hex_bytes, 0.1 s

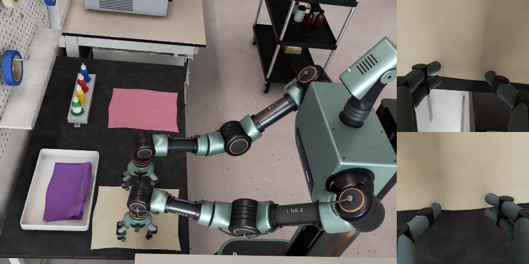R -52 1244 851, -4 100 0, -100 -4 -4, 63, tips 0 -41 146, 12 40 147, -12 39 146. L -42 1246 650, -4 100 0, 100 4 5, 63, tips 0 41 146, 12 -39 147, -12 -39 147. Base. Camera 1288, 10 73 67, 99 -14 0

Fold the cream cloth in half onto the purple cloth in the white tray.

8147F98528008008007D480080080080080080080080080080D8098508008008007D7800800800800800800800800800800800800
